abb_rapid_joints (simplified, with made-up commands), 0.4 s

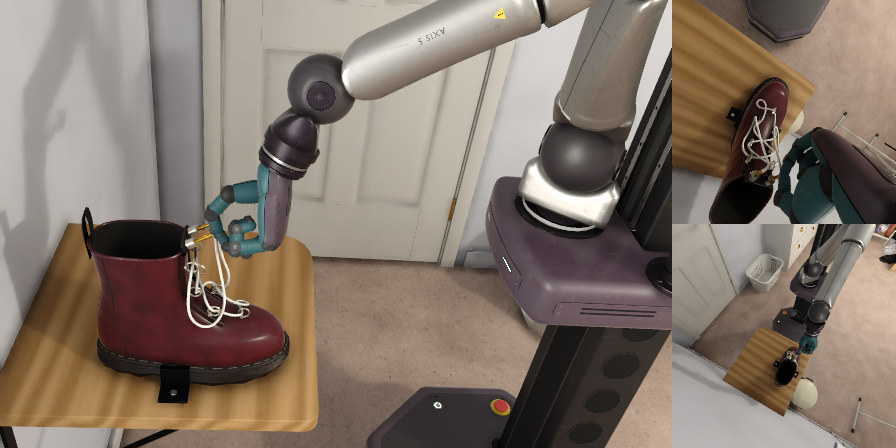R joints -54 28 -45 102 -143 -36 1, 577 158 237, 87 1 -50, -49 25 -84, 0, tips 17 40 106, 20 50 107, 7 45 62, -11 43 56, -22 42 51. Torso joints 652. Base. Camera 506 815 748, -10 -80 -59, -99 5 11
MoveAbsJ [-54.5,27.7,-44.7,102.2,-142.8,-36.2,0.8], v10, fine, tool0;
g_MoveTo 0.0;
Set_thumb [17.4,40.2,105.6];
Set_index [20.0,50.1,106.5];
Set_middle [6.7,45.2,62.3];
Set_ring [-10.5,43.3,55.9];
Set_little [-22.5,41.8,50.6];
Set_torso [651.8];
Set_base [0.0,0.0,0.0];

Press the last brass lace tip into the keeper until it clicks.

MoveAbsJ [-54.7,27.7,-44.8,102.2,-142.8,-36.1,0.9], v10, fine, tool0;
g_MoveTo 0.3;
Set_thumb [18.0,45.5,102.9];
Set_index [20.3,45.2,103.7];
Set_middle [6.7,45.2,62.2];
Set_ring [-10.7,43.4,55.8];
Set_little [-22.0,41.7,51.0];
Set_base [-0.2,0.1,0.0];
